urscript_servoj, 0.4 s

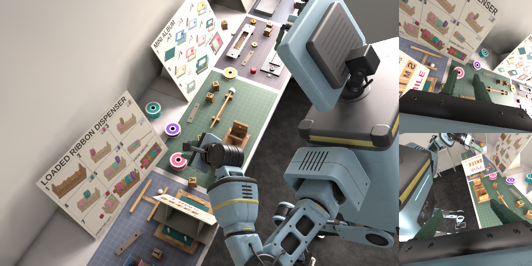R joints 77 47 -8 125 -57 90 -19, 371 -179 296, -11 87 -49, 99 7 -9, 110. L joints -10 96 57 136 -108 61 70, 489 330 232, 72 -15 -68, 9 -95 30, 36. Torso joints 343. Base. Camera 136 813 1235, 30 -46 -84, -85 -53 -1
servoj([1.3420, 0.8272, -0.1396, 2.1763, -0.9874, 1.5641, -0.3263]) # right
rq_move(0) # right
servoj([-0.1774, 1.6707, 0.9892, 2.3711, -1.8877, 1.0694, 1.2226]) # left
rq_move(173) # left
set_torso([0.343])
set_base([0.000, 0.000, 0.0000])

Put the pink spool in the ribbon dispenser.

set_base([-0.004, 0.066, 0.0449])
